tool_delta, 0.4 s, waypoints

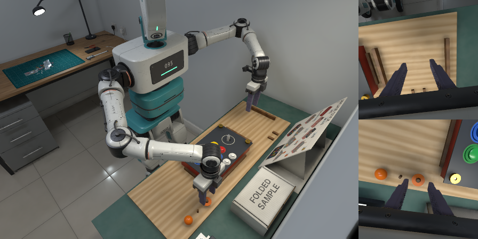R 80 811 441, 0 100 0, 68 0 73, 52. L 369 761 937, 0 100 0, 70 0 71, 60. Base. Camera 1681, -3 67 74, 100 4 0

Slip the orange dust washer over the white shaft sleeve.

R500500536 L500500500500500500500 B500500500
